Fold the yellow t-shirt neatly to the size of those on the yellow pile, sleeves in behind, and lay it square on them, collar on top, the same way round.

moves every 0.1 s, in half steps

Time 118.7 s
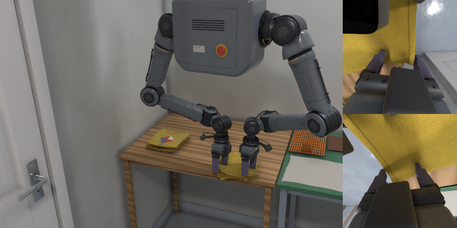C521 R579710593495600493557508581080e629625533 L548710604496600494443492418080e474628643

R499502498 L498502497
R498502497498502501500 L496502498498502501500
R495502496498504501500 L496502498498504501500
R494502494500506500500 L496504498498506501500
R495502491500506500500 L496504498498506501500
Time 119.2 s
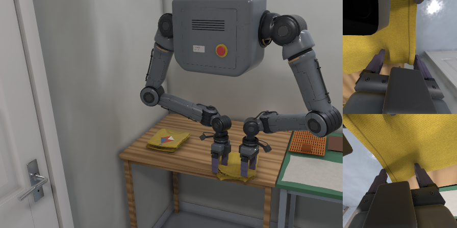C521 R578710592495600493560508579077e629625532 L548710604496600494440492420080e474628643

R495502491500506500500 L496502498498506501500
R493502492500506500503 L496504498499508503500
R495502491498506501500 L496504498499508503500
R495502491498506501500 L495502496498506501500
R493502492500506500500 L495504496498506501500
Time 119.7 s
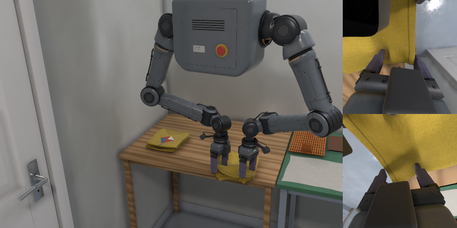C521 R576710591494600494565509576080e629624531 L547710604495600494436492424080e474628643

R496502493500504500500 L496504498498506501500
R497502495498504501500 L496502498498504501500
R495502496498504501500 L496504498498504501500
R497502495
hold
